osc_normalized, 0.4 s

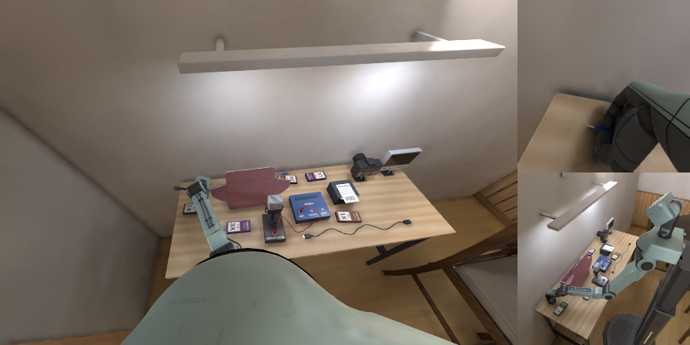R 730 224 -3, 12 32 -94, 94 -33 0, 0, tips 23 41 128, 25 66 130, 8 53 82, -14 48 74. Base. Camera 105 -15 852, 63 -12 -77, -19 -98 0

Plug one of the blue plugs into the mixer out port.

[-0.011, 0.006, 0.188, -0.003, -0.013, -0.001, 1.00, -0.006, -0.025, 0.007, -0.007, 0.025, 0.006, 0.001, 0.001, -0.032, 0.000, 0.007, -0.017, 0.000, 0.000, 0.000]
